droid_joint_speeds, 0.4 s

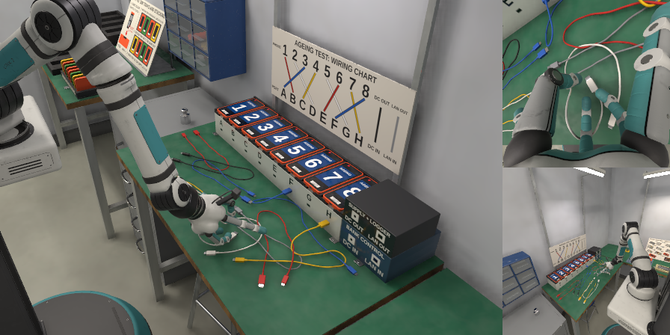R joints 53 48 112 87 36 30, 498 -335 50, 62 15 -77, -74 -23 -63, 33, tips 0 -24 147, 111 -36 131, 14 20 147, -14 20 147, -112 -37 129. Torso joints 737. Base. Camera 89 -1151 861, 42 71 -57, 86 -52 -1

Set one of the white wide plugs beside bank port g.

[0.01, 0.02, -0.01, 0.01, 0.01, 0.11, 0.79, 0.000, 0.000, 0.000, 0.000, 0.000, 0.000, 0.000, 0.000, 0.000, 0.000, 0.000, 0.000, 0.000, 0.000, 0.000, 0.000, 0.000, 0.000, 0.000]
